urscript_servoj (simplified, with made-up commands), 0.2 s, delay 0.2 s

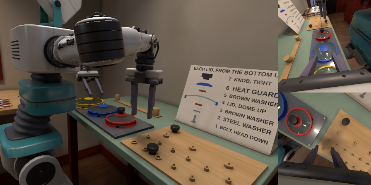R joints 81 105 -71 136 99 -95 12, 252 -401 104, 0 1 -100, 34 -94 -1, 54. L joints 69 65 -80 133 106 -46 -38, 310 47 94, -5 -76 -64, -100 6 0, 60. Torso joints 361. Base. Camera -190 -850 308, 67 71 -19, 73 -68 4
right: servoj([1.4051, 1.8309, -1.2412, 2.3808, 1.7332, -1.6553, 0.2159])
right: rq_move(147)
left: servoj([1.2116, 1.1369, -1.3991, 2.3263, 1.8430, -0.8033, -0.6590])
left: rq_move(136)
set_torso([0.361])
set_base([0.000, 0.000, 0.0000])

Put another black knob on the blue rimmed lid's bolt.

right: servoj([1.3996, 1.9297, -1.2527, 2.3401, 1.7270, -1.6479, -0.2233])
set_base([0.000, 0.000, -0.0003])
